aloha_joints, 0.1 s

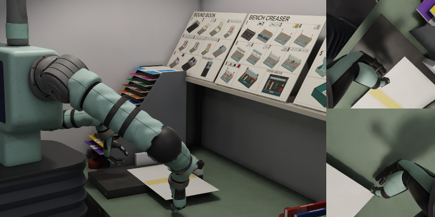R joints 35 52 -65 90 87 -50 161, 433 -178 864, 32 84 -44, -16 -41 -90, 16, tips 13 25 105, 18 54 106, 3 54 105. L joints 24 32 -43 109 55 -101 -106, 445 144 933, 85 -17 -51, 50 -10 86, 12, tips 13 -27 105, 18 -52 105, 3 -52 106. Torso joints 390. Base. Camera -561 -1433 1507, 59 78 -20, 80 -60 0
[0.418, 0.557, -0.751, 1.903, 0.968, -1.763, -1.851, 0.15, 0.013, -0.027, 0.105, 0.018, -0.052, 0.105, 0.003, -0.052, 0.106, 0.607, 0.915, -1.129, 1.577, 1.515, -0.866, 2.806, 0.20, 0.013, 0.025, 0.105, 0.018, 0.054, 0.106, 0.003, 0.054, 0.105, 0.390, 0.000, 0.000, 0.000]

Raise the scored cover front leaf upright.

[0.418, 0.558, -0.750, 1.902, 0.968, -1.760, -1.853, 0.14, 0.013, -0.027, 0.105, 0.018, -0.051, 0.106, 0.003, -0.052, 0.106, 0.624, 0.876, -1.137, 1.552, 1.496, -0.875, 2.831, 0.20, 0.013, 0.025, 0.105, 0.018, 0.054, 0.106, 0.003, 0.054, 0.105, 0.390, 0.000, 0.000, 0.000]
